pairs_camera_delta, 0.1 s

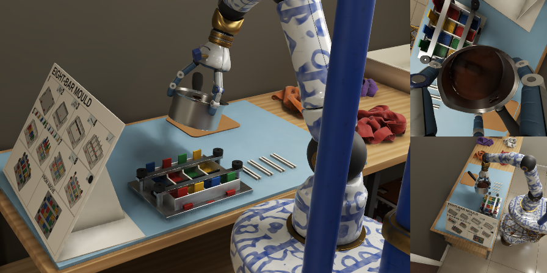R -16 -92 1447, -33 91 23, -47 -38 80, 126, tips 0 -70 147, 63 36 149, -61 34 148. Base. Camera 701, 4 -91 -41

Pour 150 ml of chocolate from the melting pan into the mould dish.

position x=-3 y=+6 z=-34 rotation rx=+1.2 ry=-9.2 rz=-0.3 grip=-15 thumb thumb_x=+0 thumb_y=+32 thumb_z=+1 index index_x=-34 index_y=-28 index_z=+2 middle middle_x=+36 middle_y=-27 middle_z=-1 | base forward=+0 left=+0 turn_left=+0.0
